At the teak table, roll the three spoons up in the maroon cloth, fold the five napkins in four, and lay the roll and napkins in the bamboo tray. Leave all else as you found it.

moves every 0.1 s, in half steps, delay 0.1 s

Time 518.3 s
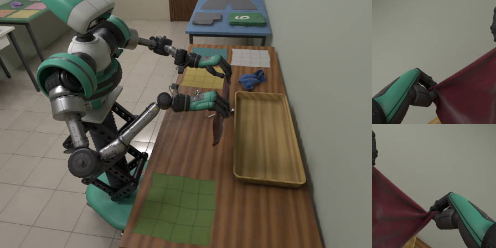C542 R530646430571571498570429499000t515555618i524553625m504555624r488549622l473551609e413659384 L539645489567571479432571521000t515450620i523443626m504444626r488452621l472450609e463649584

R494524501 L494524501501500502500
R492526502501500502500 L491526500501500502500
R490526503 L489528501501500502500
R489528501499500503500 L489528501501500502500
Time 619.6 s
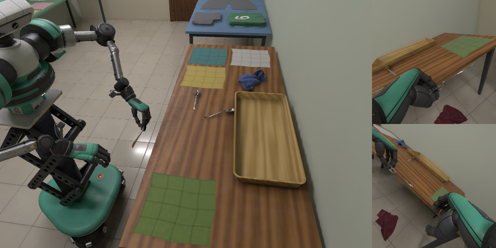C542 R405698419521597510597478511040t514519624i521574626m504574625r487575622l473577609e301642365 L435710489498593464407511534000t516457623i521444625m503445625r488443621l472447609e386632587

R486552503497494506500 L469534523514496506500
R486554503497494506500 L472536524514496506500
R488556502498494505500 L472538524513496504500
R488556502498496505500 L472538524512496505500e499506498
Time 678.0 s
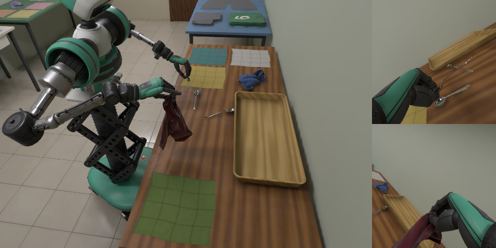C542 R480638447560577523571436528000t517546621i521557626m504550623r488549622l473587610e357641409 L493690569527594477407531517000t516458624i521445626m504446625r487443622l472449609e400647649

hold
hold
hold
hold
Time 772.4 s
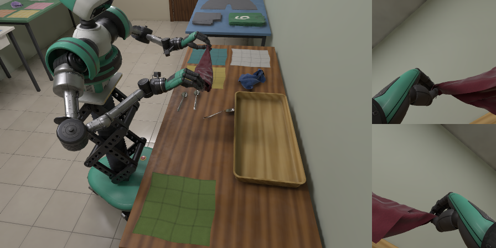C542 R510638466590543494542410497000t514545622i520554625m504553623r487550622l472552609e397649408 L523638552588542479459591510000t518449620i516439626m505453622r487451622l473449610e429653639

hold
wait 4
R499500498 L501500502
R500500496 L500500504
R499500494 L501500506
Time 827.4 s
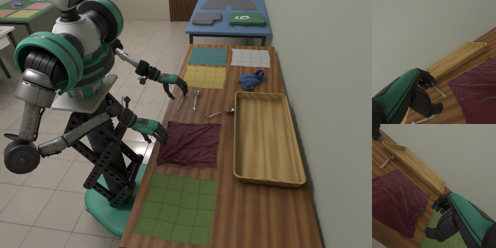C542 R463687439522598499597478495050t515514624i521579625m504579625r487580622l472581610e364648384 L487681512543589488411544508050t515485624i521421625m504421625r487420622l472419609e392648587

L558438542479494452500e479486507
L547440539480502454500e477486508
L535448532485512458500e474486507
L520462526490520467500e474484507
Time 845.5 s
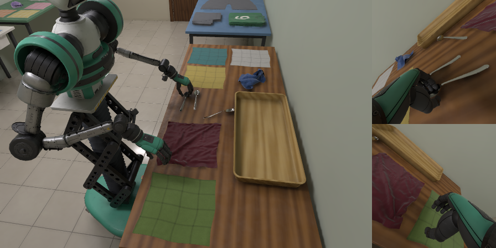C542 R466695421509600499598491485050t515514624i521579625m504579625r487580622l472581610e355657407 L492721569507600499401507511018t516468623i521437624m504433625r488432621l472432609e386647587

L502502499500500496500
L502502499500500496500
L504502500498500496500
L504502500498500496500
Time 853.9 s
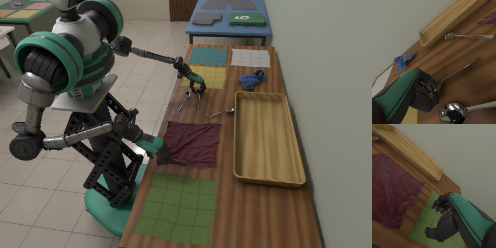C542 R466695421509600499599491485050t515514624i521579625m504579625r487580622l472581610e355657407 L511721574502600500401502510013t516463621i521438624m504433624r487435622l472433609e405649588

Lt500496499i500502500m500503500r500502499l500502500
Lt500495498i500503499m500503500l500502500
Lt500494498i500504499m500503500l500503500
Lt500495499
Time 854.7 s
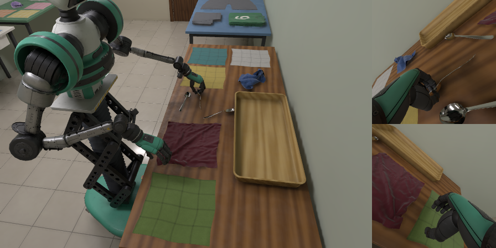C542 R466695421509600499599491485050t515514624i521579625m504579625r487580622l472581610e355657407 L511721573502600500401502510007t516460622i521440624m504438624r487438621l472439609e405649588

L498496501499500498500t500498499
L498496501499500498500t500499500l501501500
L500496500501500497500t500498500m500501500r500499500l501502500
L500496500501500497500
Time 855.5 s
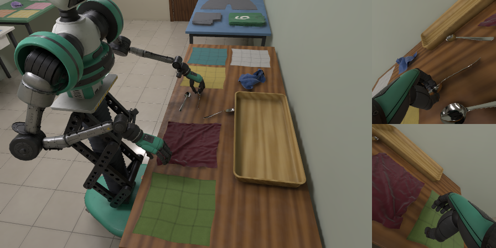C542 R466695421509600499599491485050t515514624i521579625m504579625r487580622l472581610e355657407 L510720574506600499401506510006t516461623i521441625m504440624r487437621l473441609e404649588

L499490498499500494500t500498499l500501500
L496486497500500491500r500501500l500501500
L495484498499500489500i500502499m500502499l500502500
L496484497498500488500
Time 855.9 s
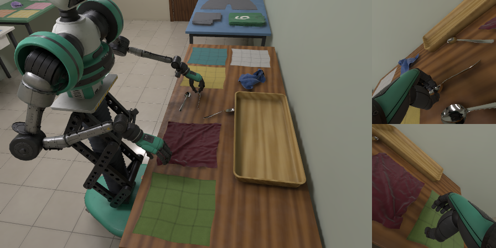C542 R466695421509600499599491485050t515514624i521579625m504579625r487580622l472581610e355657407 L510718573510600499401510510004t516460623i521442625m504441625r487436622l473443609e401649588

L497484499498500488500r500501500
L497484499498500488500t499498500i500501500
L496484497499500489500
L496484497499500489500r500501500
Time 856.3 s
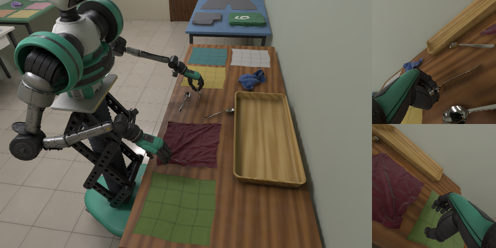C542 R466695421509600499599491485050t515514624i521579625m504579625r487580622l472581610e355657407 L510715573518598498402519510003t516460623i521443624m504442624r487437622l473444609e397648588

L496484497500500487500t500497499
L496486497499500489500i500503499r500502499
L499490498498500492500t501499500i500502500
Lr500501500
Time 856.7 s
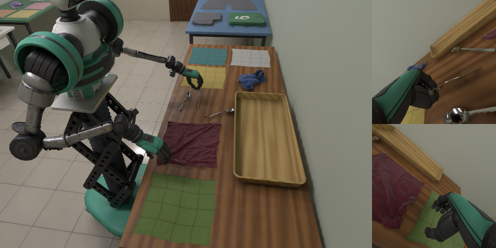C542 R466695421509600499599491485050t515514624i521579625m504579625r487580622l472581610e355657407 L509712573526596497404526510002t516459623i521443625m504442624r487438622l473444609e393649587

Lt501498499r500499500
Lt500497499m500501500l500501500
Lr500501500
Lt500495498i499504498m500502500r500501500
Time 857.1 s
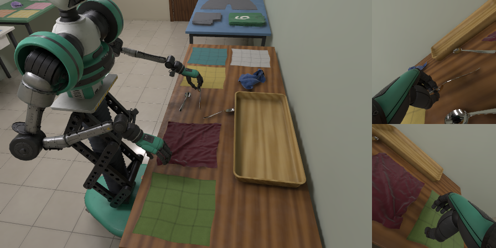C542 R466695421509600499599491485050t515514624i521579625m504579625r487580622l472581610e355657407 L510711572528596497404528510002t516459623i521443625m504442624r487438621l473444609e393649587

L498498501t501494498
L498494501496502497500r500501500
L498492501494504497500t501492497i500505498
L498490501491506496500t501490496i500506498m500502499r500502500
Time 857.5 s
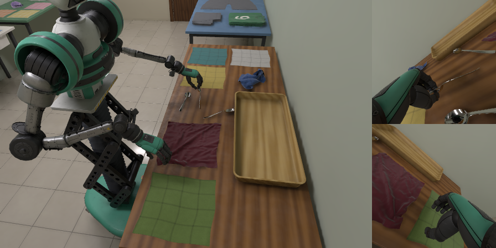C542 R466695421509600499599491485050t515514624i521579625m504579625r487580622l472581610e355657407 L509711572528596496405528510000t516459623i520443625m504443624r487438621l473445609e393648588

L498490501491506496500t501489496i500507498m500503499
L498488501490508494500r500502499
L498488501488508495500r500502499
L496488502488506495500
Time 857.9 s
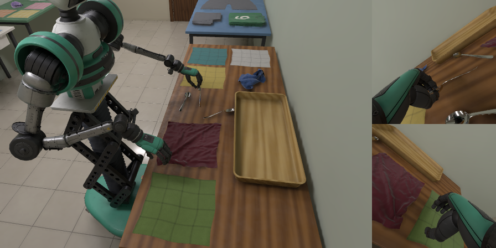C542 R466695421509600499599491485050t515514624i521579625m504579625r487580622l472581610e355657407 L509709572531594489406532512000t516458623i521443625m504444624r487439622l473445609e394642594

L499488503490506494500i500508497r500501500
L498492501493504495500
L499492503495504498500
hold
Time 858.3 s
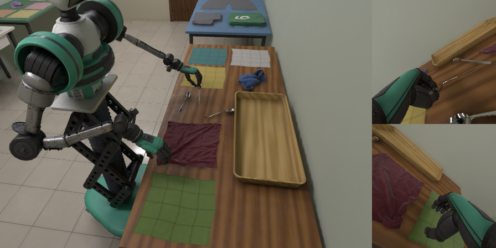C542 R466695421509600499599491485050t515514624i521579625m504579625r487580622l472581610e355657407 L509707573534592481408537514000t516458623i521444625m504444624r487440621l473445609e398632602

hold
hold
hold
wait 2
L502498499
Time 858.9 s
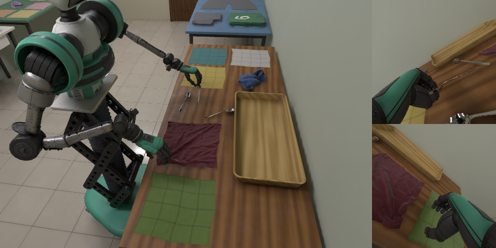C542 R466695421509600499599491485050t515514624i521579625m504579625r487580622l472581610e355657407 L509706573534592480408537514000t516458623i521444625m504444624r487440621l473445609e400629604

L502498499499500498500
hold
hold
L499500494
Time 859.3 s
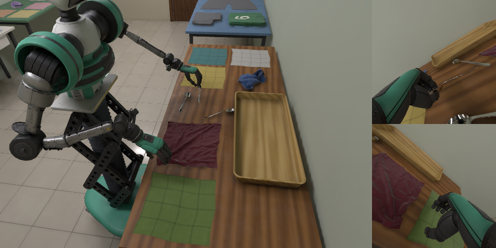C542 R466695421509600499599491485050t515514624i521579625m504579625r487580622l472581610e355657407 L509706573534592479408538514000t516458623i521444625m504444624r487440621l473445609e400628604

L497500486
L493498474
L490498464
L488498452499502498500
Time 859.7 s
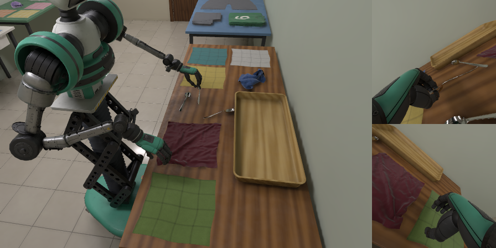C542 R466695421509600499599491485050t515514624i521579625m504579625r487580622l472581610e355657407 L508706569534592479408537514000t516458623i521444625m504444624r487440621l473445609e398632602

L486498442
L484498431499504498500
L481498424497504499500
L482496417496504497500
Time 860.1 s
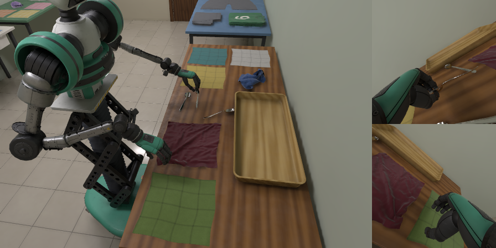C542 R466695421509600499599491485050t515514624i521579625m504579625r487580622l472581610e355657407 L506706557535591478409538515000t516458623i521444625m504444624r487440621l473445609e391642593

L479498412
L477498408498502496500
L476498407499504498500
L479498407497504499500
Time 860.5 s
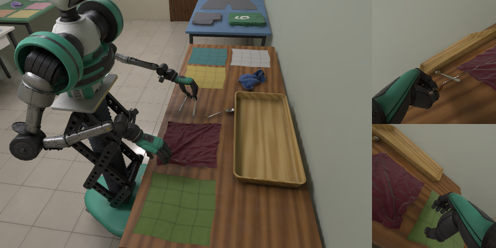C542 R466695421509600499599491485050t515514624i521579625m504579625r487580622l472581610e355657407 L501705539536590476410540516000t516458623i521444625m504444624r487440621l473445609e384652580

L480498406496504497500
L480498409496504497500
L479498412
L481496415499504498500e485516440
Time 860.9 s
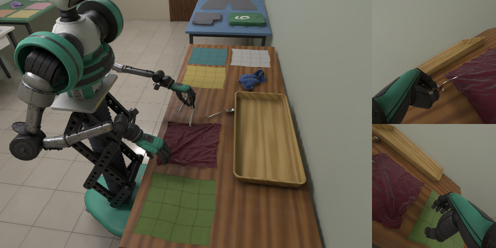C542 R466695421509600499599491485050t515514624i521579625m504579625r487580622l472581610e355657407 L497705521537589474411542518000t516458623i521444625m504444624r487440621l473445609e380659565

L481498420e492510459
L484500430497504499500e497506477
L485498438e500504482
L488498447497502499500e498504479
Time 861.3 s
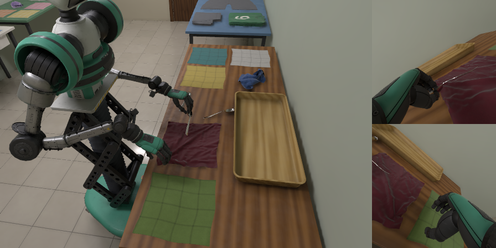C542 R466695421509600499599491485050t515514624i521579625m504579625r487580622l472581610e355657407 L494705505537589472412543520000t516458623i521444625m504444624r487440621l473445609e377661556

L490500455e496504475
L491502466
L494504471500502500500
L493510474
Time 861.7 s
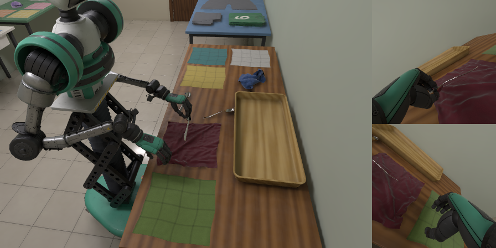C542 R466695421509600499599491485050t515514624i521579625m504579625r487580622l472581610e355657407 L492705497537588472412543520000t516458623i521444625m504444624r487440621l473445609e377662551

L496516475
L494520476
L495522478500502500500
L495524478
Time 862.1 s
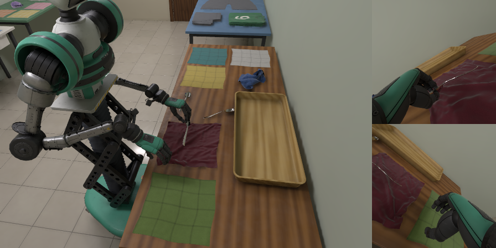C542 R466695421509600499599491485050t515514624i521579625m504579625r487580622l472581610e355657407 L491708492537589471412543521000t516458623i521444625m504444624r487440621l473445609e377663546

L496526479
L495526482
L497522486t499489496m500503499
L496520488
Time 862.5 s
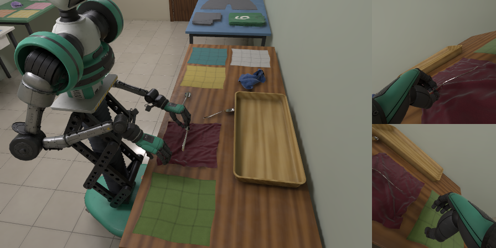C542 R466695421509600499599491485050t515514624i521579625m504579625r487580622l472581610e355657407 L490713488536589471412543521000t516458623i521444625m504444624r487440621l473445609e377663543

L497518490
L498512492
L500508496
hold
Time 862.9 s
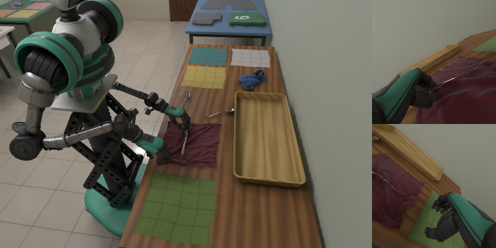C542 R466695421509600499599491485050t515514624i521579625m504579625r487580622l472581610e355657407 L490716486537588471412543521000t516458623i521444625m504444625r487440621l473445609e377663541

hold
L500500500
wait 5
L498500501
hold
hold
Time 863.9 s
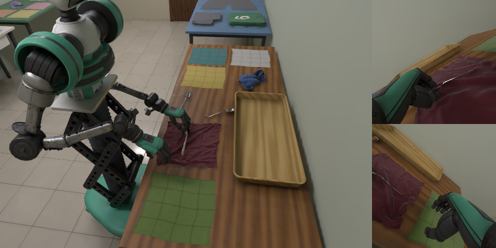C542 R466695421509600499599491485050t515514624i521579625m504579625r487580622l472581610e355657407 L490717486537588471412543521000t516458623i521444625m504444625r487440621l473445609e378663540

hold
L500500500500502500500
L500504500
L500506500502504499500
L500508500502504499500
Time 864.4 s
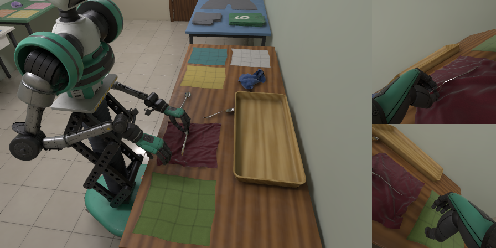C542 R466695421509600499599491485050t515514624i521579625m504579625r487580622l472581610e355657407 L490717486536589471413543522000t516458623i521444625m504444625r487440621l473445609e378663541

L498508501502504499500
L498506501502504499500t500492497i499506498l500501500
Lt500497499i500502499m500501499r500501500l500501500
L500500500t500501500i500499500m500499500r500499500l500499500
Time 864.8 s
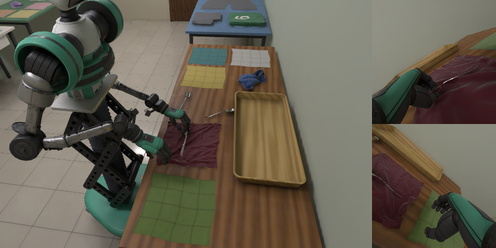C542 R466695421509600499599491485050t515514624i521579625m504579625r487580622l472581610e355657407 L490719486536589471413543525000t516458623i521444625m504444625r487440621l473445609e379664543

Lt500501500i500499500m500498500r500498500l500498500
L500498500501500502500m500499500r500499500
L498498501m500499500r500499500l500498500
Lt500502500i500498500m500498500r500497500l500497500
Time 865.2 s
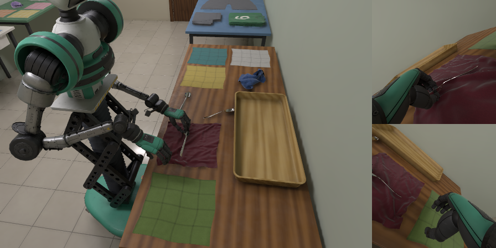C542 R466695421509600499599491485050t515514624i521579625m504579625r487580622l472581610e355657407 L490719486536589471414543526003t516460623i521442625m504442624r487439621l473444609e379664544

L498500501501500502500t499508500i501494500m500495500r500495500l500491500
L500498500t499507501i500496500m500498501r500499500l500493500
L500498500501500502500t499510501i500494500m500494501r500496500l500491500
L500498500501500502500t500505501i500498501m500497501r500499500l500496500
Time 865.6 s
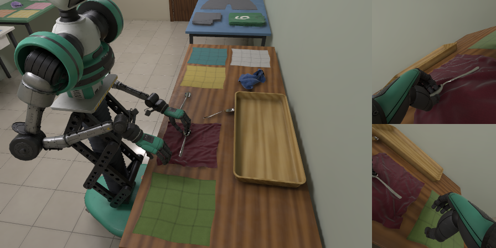C542 R466695421509600499599491485050t515514624i521579625m504579625r487580622l472581610e355657407 L489719486535589472413542526012t515465623i521438625m504439625r487435621l472437609e379664544

L498496501t500507500i500495500m500493500r500496500l500494500
L498496501500500504500t500503500i500499500m500498500r501500500l500498500
L498494501502500504500t500505500i500496500m500496500r500497500l500496500
L498488501504500503500t500502500i500498500l500498500
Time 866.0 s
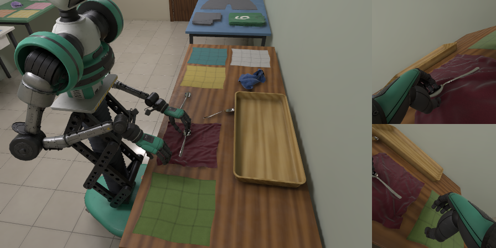C542 R466695421509600499599491485050t515514624i521579625m504579625r487580622l472581610e355657407 L489718486533590472412540526024t515473624i521433625m504433625r487432622l472431609e379664544

L497482499506500503500t500503500i500497500m500497500r500497500l500497500
L497478499507500505500t500502500i500498500m500498500r500498500e498498501
L497476499506500503500t500502500m500498500l500498500e500500504
L499476503506500503500t500502500i500498500m500498500r500498500l500498500e501500506
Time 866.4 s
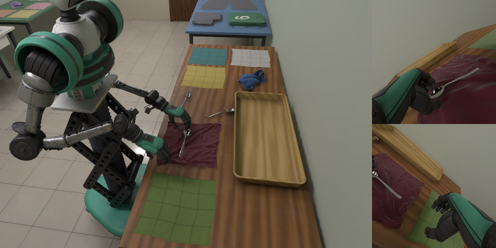C542 R466695421509600499599491485050t515514624i521579625m504579625r487580622l472581610e355657407 L488715486531592475411537527030t515475624i521431625m504431625r487430622l472428609e379663543

L498482501505500504500e501500506
L500484500r500499500e505500509
L498492501503500501500e504500507
Le501502502
